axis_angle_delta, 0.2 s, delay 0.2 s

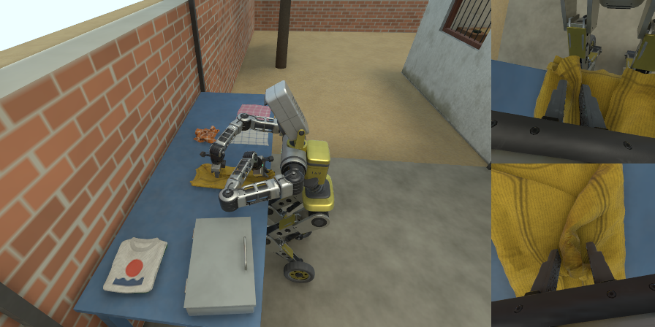R 464 23 37, 11 -22 -97, 3 -97 23, 38. L 187 -16 29, -39 -38 -84, -3 92 -40, 19. Base. Camera 127 1055 1013, 13 -75 -65, -99 -15 -1

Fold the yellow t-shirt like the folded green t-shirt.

right position: -0.1 2.1 0.4; rotation: 1.00 0.06 0.00 7.5; gripper: 5.0
left position: -0.4 1.8 0.6; rotation: 1.00 0.02 0.00 12.5; gripper: 5.2
base: 0.0 0.0 0.0
